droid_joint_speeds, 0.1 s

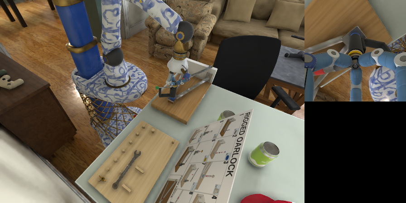R joints 13 6 14 113 -1 62 166, 430 4 914, -1 1 -100, -96 -27 1, 12, tips 0 -15 133, 13 6 133, -10 8 132. Torso joints 394. Base. Camera 604 -555 1407, -32 60 -74, 87 49 2

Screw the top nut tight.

[-0.02, -0.01, 0.00, 0.01, -0.04, -0.02, 0.06, 0.87, 0.000, -0.011, 0.001, 0.012, 0.008, 0.001, -0.014, 0.007, 0.000, 0.000, 0.000, 0.000, 0.00]
